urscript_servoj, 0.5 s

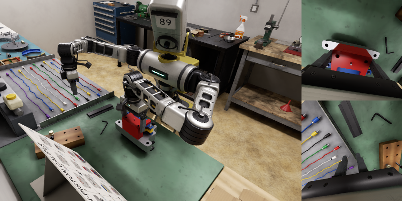R joints 94 70 -79 114 -82 103 -117, 381 -310 148, 0 0 -100, 31 95 0, 28. L joints 92 25 -81 122 97 -97 -83, 312 46 118, 0 0 -100, -1 -100 0, 104. Torso joints 362. Base. Camera 747 505 664, -63 -54 -56, -67 74 6
servoj([1.6414, 1.2186, -1.3701, 1.9928, -1.4378, 1.8048, -2.0382]) # right
rq_move(191) # right
servoj([1.6089, 0.4403, -1.4184, 2.1240, 1.6914, -1.6962, -1.4566]) # left
rq_move(15) # left
set_torso([0.362])
set_base([0.000, 0.000, 0.0000])

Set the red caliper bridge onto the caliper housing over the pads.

servoj([1.6066, 0.4369, -1.4211, 2.1180, 1.6925, -1.6996, -1.4597]) # left
rq_move(0) # left
